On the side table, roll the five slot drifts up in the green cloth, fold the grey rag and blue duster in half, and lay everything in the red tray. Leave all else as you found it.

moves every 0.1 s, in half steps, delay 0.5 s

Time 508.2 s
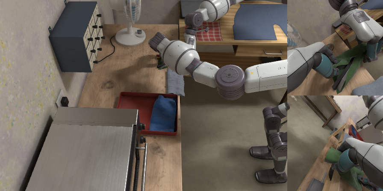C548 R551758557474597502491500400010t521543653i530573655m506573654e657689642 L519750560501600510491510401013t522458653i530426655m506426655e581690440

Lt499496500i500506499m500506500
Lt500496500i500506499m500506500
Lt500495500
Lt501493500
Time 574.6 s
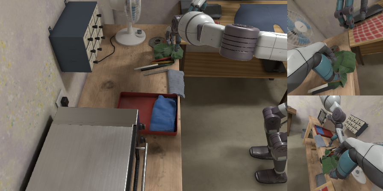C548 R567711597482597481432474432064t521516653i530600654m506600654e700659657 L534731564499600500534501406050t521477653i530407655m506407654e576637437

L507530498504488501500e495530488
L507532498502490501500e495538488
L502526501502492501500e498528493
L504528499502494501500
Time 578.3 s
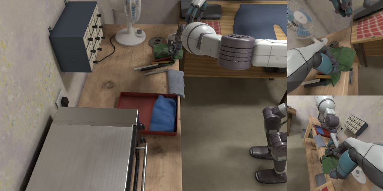C548 R567712597482597481432474432064t521516653i530600654m506600654e700659657 L537744564498600505547505412000t521452655i530435655m506437655e575646435

L498494499498494499500t501498498i500498499m499492500
L496490501494490498500t501514499i500483501m499479500
L493486502493486496500t500522500i499477500m500474502
L489484503489482493500t500521501m500482501
L487484501488478491500t500511500i500490499e505472536
L487486501486474490500e505474541
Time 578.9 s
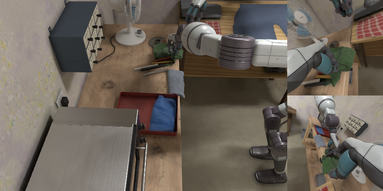C548 R566712597482597481432474432064t521516653i530600654m506600654e700659657 L536744564498600504548504413000t521451653i530435655m506436654e575646435

L489490501487472488500
L490498499487472486500
L488498499487472486500
L488498497487472486500
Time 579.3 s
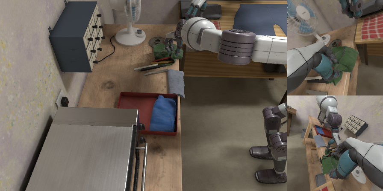C548 R567712597482597481432474432064t521516653i530600654m506600654e700659657 L534741564503600497559496419039t521472653i530413655m506412655e576642440

L492500498487472486500
L490504497489476489500
L490512497492482492500
L489518495493488494500e501524513
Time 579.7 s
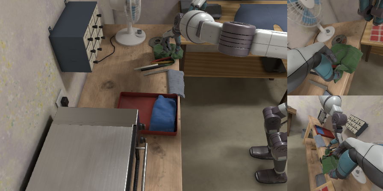C548 R567712597482597481432474432064t521516653i530600654m506600654e700659657 L532739564514598490573483434041t521472653i530412655m505412655e577640447

L491524494e497532503
L495526495e498530493
R500498500 L500520494e498516493
L506514493
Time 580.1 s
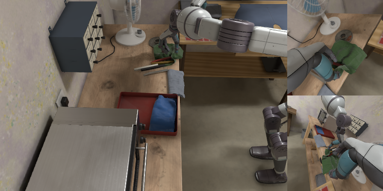C548 R567712597482597481432474432064t521516653i530600654m506600654e700659657 L531740563525596486581471450041t521472653i530412655m505412655e577642454

L508510494
L505504497
L502502499
hold
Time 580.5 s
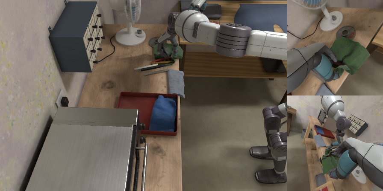C548 R566711597482597481432474432064t521516653i530600654m506600654e700659657 L530745562527595485582469452041t521472653i530412655m505412655e577648454

hold
L502498501501500502500t500498500i500502500m500503499
L504498501503502505500t500495500i500506500m500506499
L504496499505504505500t500495500
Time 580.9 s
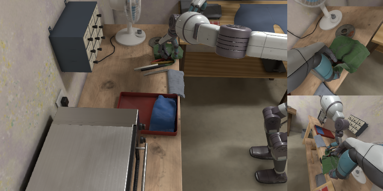C548 R567711597482597481432474432064t521516653i530600654m506600654e700659657 L531746561526595485582469452041t521472653i530412655m505412655e577648453

L507498498503504505500t500496500i500506500m500505500
L506498500502504507500t500496500i500506500m500504500
L508498502504506507500i500506500m500504500
L506498500505506505500t500496500i500506500m500505500
L507498498505504505500t500496500i500506500m500504500
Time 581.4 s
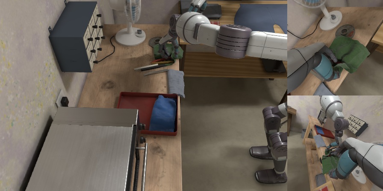C548 R567711597482597481432474432064t521516653i530600654m506600654e700659657 L531746561524596486582472451034t522469653i530415655m505416654e576647451

L507498498503504505500t500496500i500506500m500505500
L506498500503504505500t500496500i500506499m500505500
L506500500505504505500t499496500i500506499m500505500
L507500498504506507500t499496500i500506500m500505500
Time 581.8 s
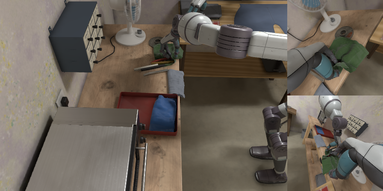C548 R567712597482597481432474432064t521516653i530600654m506600654e700659657 L533746561519597487582477447023t522465653i530423655m506421654e576645448

L507500498505506505500t500496500m500505500
L506500500505504505500t500495500i500505500m500505500
L504502499505504505500t500495500i500506499m500505500e500492492
L502500501503504505500t500495500m500505500
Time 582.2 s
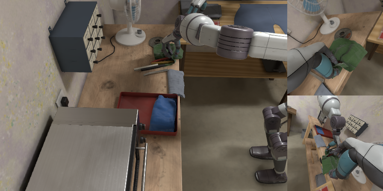C548 R567711597482597481432474432064t521516653i530600654m506600654e700659657 L534745561515598490581482444012t522460653i530430655m506427654e576644446

Lt500495500m500505500
Lt500493499m500504500
Lt500496499i500502499m500501500
L500500500t501492498i499507498m500502499
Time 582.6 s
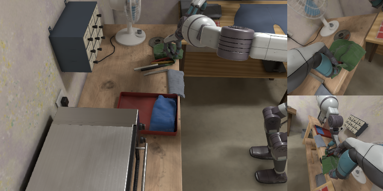C548 R567711597482597481432474432064t521516653i530600654m506600654e700659657 L535745561510599493579487441000t521455653i530436655m506433654e576643443

Lt501486495i499511496m501503498
Lt502483494i499513495m501505497
Lm501504498
hold
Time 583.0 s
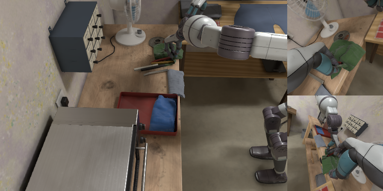C548 R567712597482597481432474432064t521516653i530600654m506600654e700659657 L535745561508599493579489439000t521453654i530436655m505439655e576642443

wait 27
L500500500502500501500
L503500497503502503500
L506498493505502505500
L509496488506502510500e498502468
L512496485509502513500e496512460
L516496479512504516500e496528439
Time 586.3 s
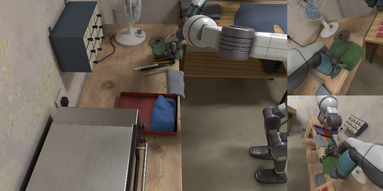C548 R567711597482597481432474432064t521516653i530600654m506600654e700659657 L535745561508599493579489439000t521452653i531436655m506439654e576642443

L521494477514504516500e498530433
L522498473516504519500
L523498475516502519500
L525506478516502519500
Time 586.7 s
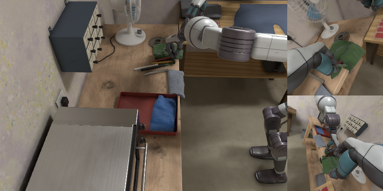C548 R567712597482597481432474432064t521516653i530600654m506600654e700659657 L536745559503600497578496438000t521452653i531436655m506439654e575643437

L523508477517502521500
L523514475517500521500
L521514477517500521500e512570447
L522516479517500521500e515572452
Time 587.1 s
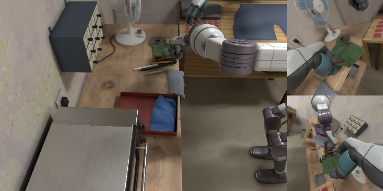C548 R566711597482597481432474432064t521516653i530600654m506600654e700659657 L540744555490599508576513436000t521452653i531436655m506439654e575650423

L522520479517500521500e519576453
L521524483517500521500e522582456
L519526484517500521500e525582463
L516526488516500519500e522574471
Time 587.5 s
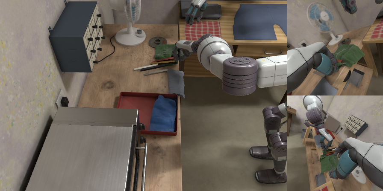C548 R567711597482597481432474432064t521516653i530600654m506600654e700659657 L544745550476595520572532439000t521452653i531436655m506439654e577663411

L511522489512500516500
L510516494509500511500
L505512495508500508500
L503508497
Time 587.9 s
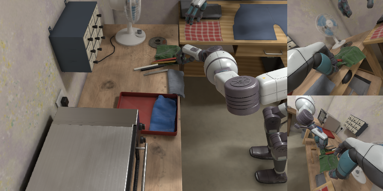C548 R567711597482597481432474432064t521516653i530600654m506600654e700659657 L548748547462587532566550444000t521452653i531436655m506439654e581679402

hold
hold
hold
hold
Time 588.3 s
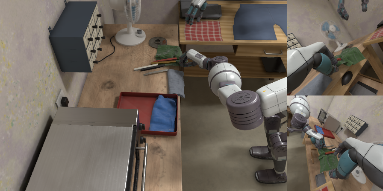C548 R567711597482597481432474432064t521516653i530600654m506600654e700659657 L550751545454580539561560449000t521452653i531436655m506439654e584689398

hold
hold
R492506498501502498500t500504500i500497500m500497500
R485512494502504499500t500508500i500493500m500494500
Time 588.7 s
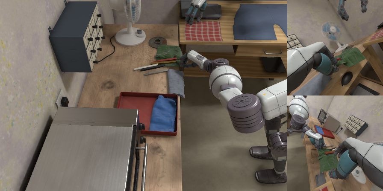C548 R567711597482597481432474432064t521516653i530600654m506600654e700659657 L550751545453578540560562449000t521452653i531436655m506439654e585690398

R474520489503504497500t500511500i500490500m500491500
R466526487505506495500t500511500i500489500m500490500
R457534482506508493500t500510500i500489500m500489500
R451538481506510493500t500509500i500490500m500489500e444526491
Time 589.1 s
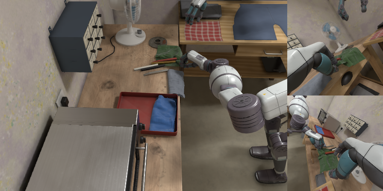C548 R566712597482597481431474432064t521516653i530600654m506600654e699660657 L550752545453579540560562449000t521452653i531436655m506439654e585690398

R448542478508510494500t500503500i500495500m500495500e439528488
R448540478508510494500t500502500i500497500m500496500e438526485
R450544478508512494500t500498500m501500500
R449544480508512494500t500503500i500497500m500499500
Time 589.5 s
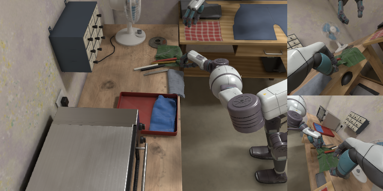C548 R561716595485598485428478434041t521528653i530588655m506590654e691665656 L550752545453579540560562449000t521452653i531436655m506439654e585690398

R454548479508510494500t500501500i500499500m500499500
R458552480508510492500m499500500
R464558482508510492500t500503499i500498499m500498499
R467556483506510493500t500501500i500501500m500499500
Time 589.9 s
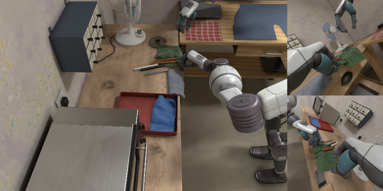C548 R550725590490599490422486439028t522533653i530581655m506581654e678671653 L550752545453579540560562449000t521452653i531436655m506439654e585689398

R475552485505508495500t500502500i500499500
R480544488505506497500t500504499i500498499m500499500e473514486 L502500501
R486534492503504497500t499500500i500501500m500501500
R489522493502504499500m500501500
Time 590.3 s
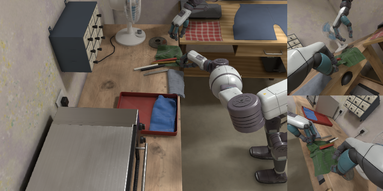C548 R541734587494600495418493444025t522534653i530580655m506581654e669675650 L550752545453579540560562449000t521452653i531436655m506439654e585689398

Rt500498501
R501504498
R502500501500500500500
L500500500
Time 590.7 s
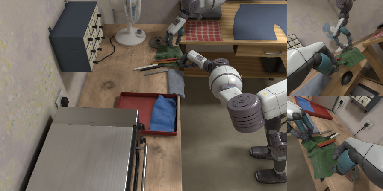C548 R535746584499600499414499449020t522538652i530578654m506579654e660681645 L550752545453579540560562449000t521452653i531436655m506439654e585690398

hold
R498502499
R500506500
R500508500
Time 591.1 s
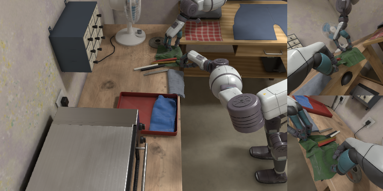C548 R534748583500600500413500450024t521536653i530580654m506581654e659682645 L550752545453579540560562449000t521452653i531436655m506439654e585690398

R500508500
R500506500
R500506500
R500506500
R500506500
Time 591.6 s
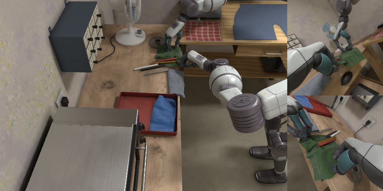C548 R534749583500600500413500450024t521536653i530580654m506581654e659682645 L550752545453579540560562449000t521452653i531436655m506439654e585690398

R500506500
R500508500
R500508500
R500506500
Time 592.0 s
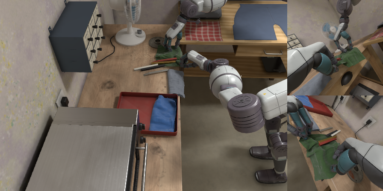C548 R534751583500600500413500450024t521536653i530580654m506581654e659683645 L550752545453579540560562449000t521452653i531436655m506439654e585690398

R500500500
hold
hold
hold
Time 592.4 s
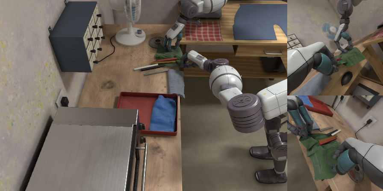C548 R534752583500600500413500450024t521536653i530580654m506581654e659683644 L550752545453579540560562449000t521452653i531436655m506439654e585690398

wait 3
R499502502
R499504504
R500504508
R499504510t499500500
R499504510
R501504511
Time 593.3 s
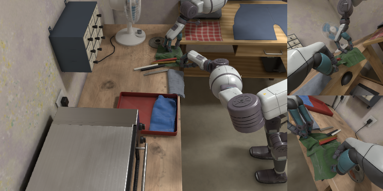C548 R534752583500600500413500450024t522536653i530580654m506581654e659683644 L550752545453579540560562449000t521452653i531436655m506439654e585690398

R501504511
R501504511t499499500i499500501
R501504511
R501504511
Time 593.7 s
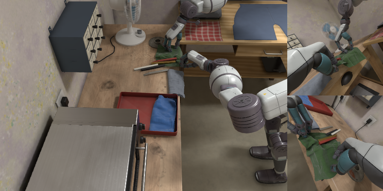C548 R534752585500600500413500450024t522536653i530580654m506581654e659683645 L550752545453579540560562449000t521452653i531436655m506439654e585690398

R501506513
R501506513
R501506513
R501504513i500500499
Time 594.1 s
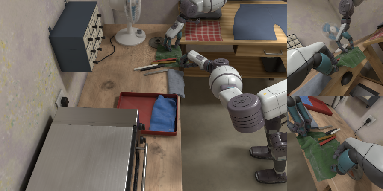C548 R534752587500600500413500450024t521536653i530580655m506581654e660683645 L550752545453579540560562449000t521452653i531436655m506439654e585690398

R501506511501502498500
R500504508i501500499
hold
hold
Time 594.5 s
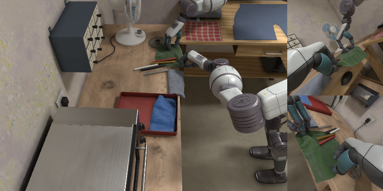C548 R534752589499600500414499450024t521536653i529580655m506581654e660683645 L550752545453579540560562449000t521452653i531436655m506439654e585690398

hold
hold
L498498501t502487496i499509497m500502499
L495494503498500499500t501497498i499499499m499493500
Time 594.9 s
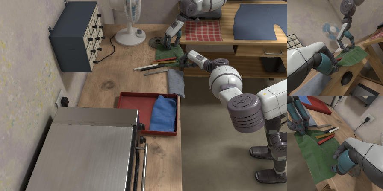C548 R534752590500600500413500451024t521536653i530581654m506581654e661683645 L550752545453579540560562449000t521452653i531436655m506439654e585690398

Ri499499500 L495492505t501508499i499487500m500486500
Ri499499501 L495494505t501511500i499484501m500486500
L495498503t501512501i500483500m500488501
L495498503t500506501i500493499
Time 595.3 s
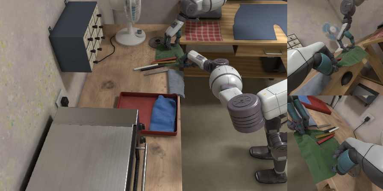C548 R534752590500600500413500451024t521536653i530581654m506581654e661683645 L550752545453579540560562449000t521452653i531436655m506439654e585689398

L497496503t500502500
L497496503m500499500
L505496497
Ri500501500 L515494490
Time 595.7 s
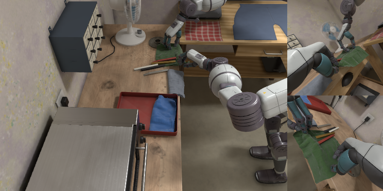C548 R534752590500600500413500451024t521536653i530580655m506581654e661683645 L549750546453579540560561449015t521460653i530424656m506426654e584688399

L522488481501498498500e502488484
L519478476499496498500
L504466485495492495500
L486460492492490490500
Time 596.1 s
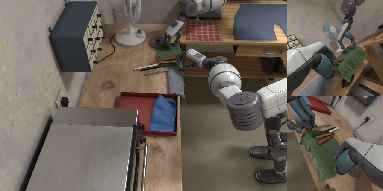C548 R534752590500600500413500451024t521536653i529579655m506581654e661683645 L548749546453579540560561449022t522463653i530421655m506421655e584688399

L471460500491490489500e481446518
L462466504491488489500e481448526
Ri501501500 L456480511492490490500e484462529
L453492514494492492500e488474530
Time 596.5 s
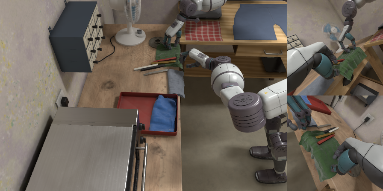C548 R534752590500600500413500451024t521536653i530580655m506581654e661682645 L552746542453580538562560450022t522463653i530421655m506421655e584684396

L451500514496492493500e490484530
L450502515498492493500e490486530
Ri500501500 L451506514495492495500e491492533
L453508514495492495500e491492533
